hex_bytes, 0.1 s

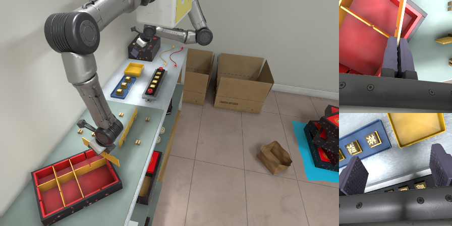R -169 642 1340, -43 89 14, 41 5 91, 94. L -249 701 580, -40 88 26, 55 0 84, 2. Camera 835, 3 65 76, 100 -5 0

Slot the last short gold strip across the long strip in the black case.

8008008008008008000007F97897F678E7FF8D2FF8
